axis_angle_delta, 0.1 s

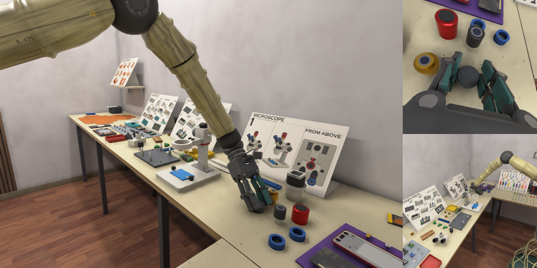R 829 -530 31, -14 -69 -71, -98 21 -1, 40. Base. Camera 299 -826 393, 66 70 -25, 73 -68 2

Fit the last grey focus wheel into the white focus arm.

position: 0.0 0.0 0.5; rotation: 0.98 0.19 0.02 0.3; gripper: 2.8
base: 0.0 0.0 0.0
